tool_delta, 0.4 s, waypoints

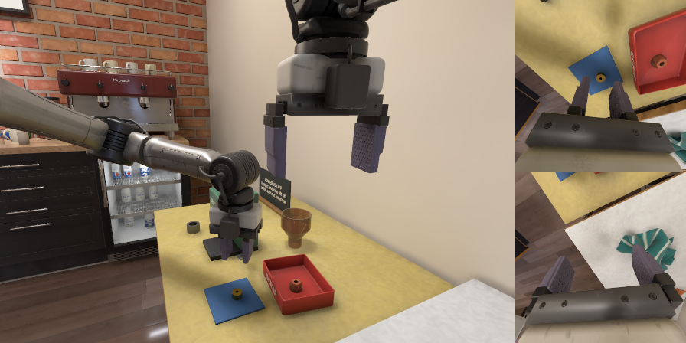R 72 51 272, 0 100 3, 98 -1 20, 94. L -39 279 465, 1 100 5, 97 0 -25, 34. Camera 375, 0 23 97, 100 -1 0

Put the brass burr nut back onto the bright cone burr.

R500500500 L476507546500495493500
